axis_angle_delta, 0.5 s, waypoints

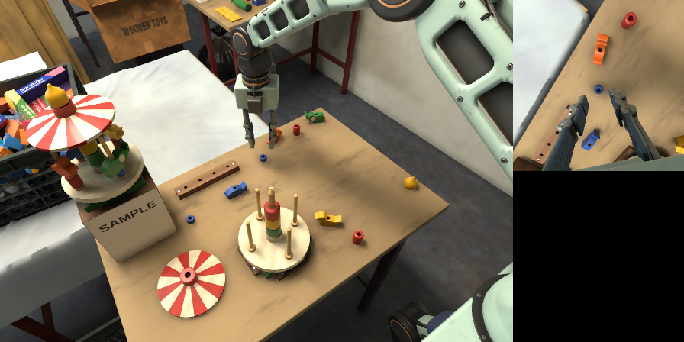R 648 24 78, 0 -1 -100, -64 -77 0, 41. Base. Camera 105 330 656, 59 -31 -75, -53 -85 -7

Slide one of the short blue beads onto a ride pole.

position: -0.1 0.1 -5.0; rotation: 0.98 0.18 -0.03 0.4
